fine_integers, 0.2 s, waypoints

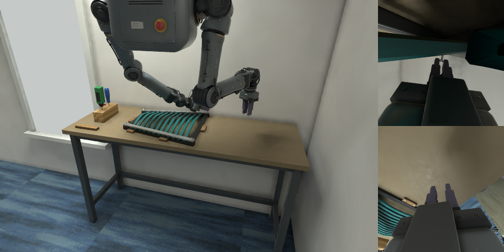R 301 -392 152, 0 0 -100, -61 -79 0, 23. L 522 -120 64, 56 -73 -39, 79 61 0, 10. Base. Camera -970 -414 641, 87 25 -42, 27 -96 0
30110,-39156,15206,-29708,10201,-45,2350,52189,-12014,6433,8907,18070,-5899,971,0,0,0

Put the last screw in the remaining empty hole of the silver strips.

30114,-39147,15170,-29717,10293,-149,2350,52188,-12016,6035,8885,18062,-5823,0,-39,-7,-1
